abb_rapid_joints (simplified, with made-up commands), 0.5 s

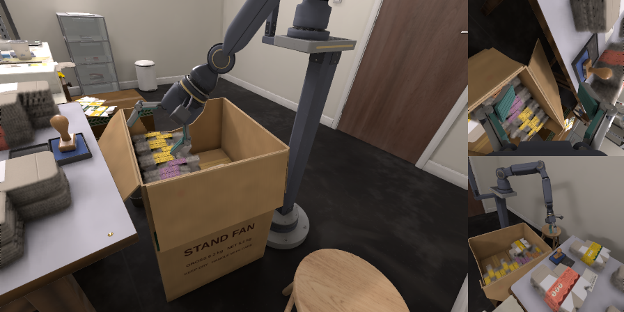R joints -41 72 -32 91 75 -5 81, 669 68 804, 58 -30 -75, 64 -40 66, 96. Camera 790 509 1059, -52 -64 -56, -80 59 7
MoveAbsJ [-40.7,71.8,-32.4,91.5,75.2,-5.3,80.5], v10, fine, tool0;
g_MoveTo 95.8;

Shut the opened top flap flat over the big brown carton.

MoveAbsJ [-53.5,78.8,-25.2,99.0,73.2,-21.2,83.8], v300, fine, tool0;
